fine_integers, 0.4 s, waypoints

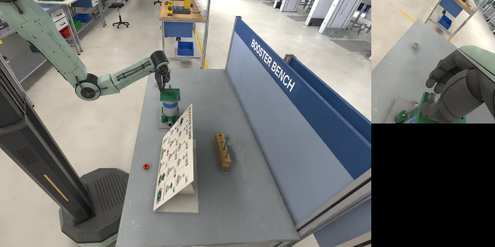R 574 7 216, 3 4 -100, 57 82 5, 29, tips 19 32 149, 30 80 150, 8 80 149, -13 49 79. Base. Camera 159 -857 808, 42 60 -68, 84 -54 4
57373,695,21635,9345,29790,695,2929,1924,3185,14864,3042,8026,14951,800,8022,14950,-1340,4881,7925,0,0,0

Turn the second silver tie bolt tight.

57355,348,21730,1107,31365,856,1919,2047,4305,14562,3043,7659,14852,796,7561,14752,-1340,4882,7726,-3,0,-1
